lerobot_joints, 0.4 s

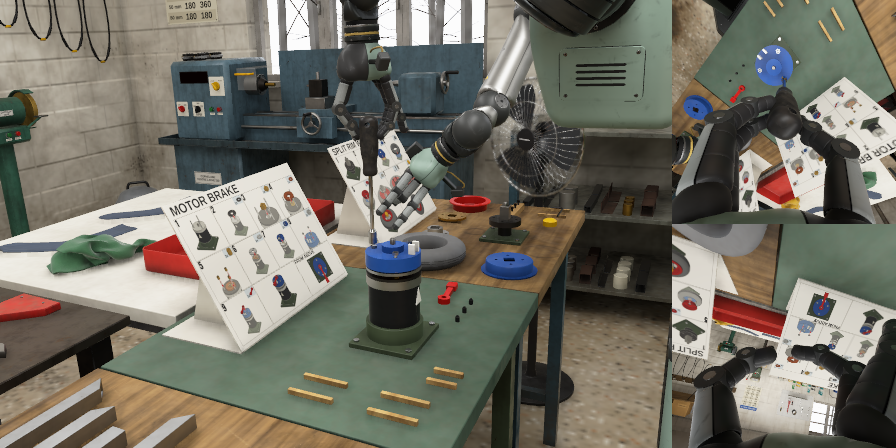R joints 90 60 -143 131 16 -65 -12, 503 -257 202, 76 -3 -65, -21 93 -29, 15, tips 0 -17 129, 23 103 129, 0 15 131, -23 102 130. L joints 129 7 -117 109 -58 31 55, 440 -6 386, -2 1 -100, 72 69 -1, 19, tips 0 19 145, 23 -18 146, 0 -18 146, -23 -78 145. Torso joints 904. Base. Camera -50 987 543, 47 -84 -28, -88 -48 -5
{"right_j1.pos": 89.7, "right_j2.pos": 59.6, "right_j3.pos": -142.6, "right_j4.pos": 130.7, "right_j5.pos": 16.1, "right_j6.pos": -64.5, "right_j7.pos": -11.7, "right_grip.pos": 12, "right_thumb_x.pos": 0.0, "right_thumb_y.pos": -17.0, "right_thumb_z.pos": 128.8, "right_index_x.pos": 23.0, "right_index_y.pos": 102.6, "right_index_z.pos": 129.0, "right_middle_x.pos": 0.0, "right_middle_y.pos": 15.4, "right_middle_z.pos": 130.7, "right_ring_x.pos": -23.0, "right_ring_y.pos": 102.0, "right_ring_z.pos": 129.6, "left_j1.pos": 128.7, "left_j2.pos": 7.1, "left_j3.pos": -116.8, "left_j4.pos": 109.4, "left_j5.pos": -57.6, "left_j6.pos": 30.6, "left_j7.pos": 55.3, "left_grip.pos": 15, "left_thumb_x.pos": 0.0, "left_thumb_y.pos": 18.6, "left_thumb_z.pos": 144.8, "left_index_x.pos": 23.0, "left_index_y.pos": -17.8, "left_index_z.pos": 146.1, "left_middle_x.pos": 0.0, "left_middle_y.pos": -18.5, "left_middle_z.pos": 145.8, "left_ring_x.pos": -23.0, "left_ring_y.pos": -77.6, "left_ring_z.pos": 145.3, "t1.pos": 903.8, "forward.pos": 0.0, "left.pos": 0.0, "turn_left.pos": 0.0}

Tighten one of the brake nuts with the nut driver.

{"right_j1.pos": 89.6, "right_j2.pos": 59.6, "right_j3.pos": -142.6, "right_j4.pos": 130.6, "right_j5.pos": 16.0, "right_j6.pos": -64.6, "right_j7.pos": -11.7, "right_grip.pos": 11, "right_thumb_x.pos": 0.0, "right_thumb_y.pos": -17.2, "right_thumb_z.pos": 128.9, "right_index_x.pos": 23.0, "right_index_y.pos": 102.7, "right_index_z.pos": 128.9, "right_middle_x.pos": 0.0, "right_middle_y.pos": 15.5, "right_middle_z.pos": 130.6, "right_ring_x.pos": -23.0, "right_ring_y.pos": 102.6, "right_ring_z.pos": 129.4, "left_j1.pos": 128.5, "left_j2.pos": 7.2, "left_j3.pos": -116.9, "left_j4.pos": 109.6, "left_j5.pos": -57.5, "left_j6.pos": 30.4, "left_j7.pos": 55.4, "left_grip.pos": 4, "left_thumb_x.pos": 0.0, "left_thumb_y.pos": -8.4, "left_thumb_z.pos": 131.8, "left_index_x.pos": 23.0, "left_index_y.pos": 5.3, "left_index_z.pos": 136.1, "left_middle_x.pos": 0.0, "left_middle_y.pos": -0.3, "left_middle_z.pos": 138.6, "left_ring_x.pos": -23.0, "left_ring_y.pos": -77.5, "left_ring_z.pos": 145.4, "t1.pos": 903.8, "forward.pos": 0.0, "left.pos": 0.0, "turn_left.pos": 0.0}
